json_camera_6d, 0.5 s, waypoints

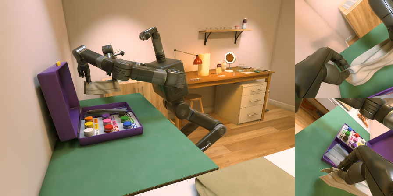R -230 -133 1229, 5 95 31, 31 28 -91, 0, tips 16 34 124, 24 47 125, 5 45 124, -10 43 56, -22 42 51. L -401 -112 1185, 4 95 31, 31 28 -91, 0, tips 17 -39 123, 24 -54 125, 7 -55 125, -10 -43 56, -22 -42 51. Base. Camera 440, -4 -95 -31
{"right": {"position": [-0.230, -0.133, 1.229], "rotation": [0.950, -0.139, 0.280, 0.308, 0.276, -0.910], "gripper": 0.000, "thumb": [0.016, 0.034, 0.124], "index": [0.024, 0.047, 0.125], "middle": [0.005, 0.045, 0.124], "ring": [-0.010, 0.043, 0.056], "little": [-0.022, 0.042, 0.051]}, "left": {"position": [-0.401, -0.112, 1.185], "rotation": [0.949, -0.133, 0.285, 0.312, 0.282, -0.907], "gripper": 0.000, "thumb": [0.017, -0.039, 0.123], "index": [0.024, -0.054, 0.125], "middle": [0.007, -0.055, 0.125], "ring": [-0.010, -0.043, 0.056], "little": [-0.022, -0.042, 0.051]}, "base": [0.000, 0.000, 0.000]}

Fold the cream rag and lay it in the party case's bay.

{"right": {"position": [-0.227, -0.092, 1.239], "rotation": [0.950, -0.140, 0.279, 0.308, 0.278, -0.910], "gripper": 0.000, "thumb": [0.018, 0.056, 0.116], "index": [0.020, 0.036, 0.120], "middle": [0.005, 0.036, 0.119], "ring": [-0.010, 0.043, 0.055], "little": [-0.021, 0.041, 0.051]}, "left": {"position": [-0.405, -0.069, 1.194], "rotation": [0.949, -0.134, 0.284, 0.312, 0.281, -0.908], "gripper": 0.000, "thumb": [0.017, -0.058, 0.115], "index": [0.022, -0.044, 0.121], "middle": [0.006, -0.045, 0.120], "ring": [-0.010, -0.043, 0.056], "little": [-0.022, -0.042, 0.051]}, "base": [0.000, 0.000, 0.000]}
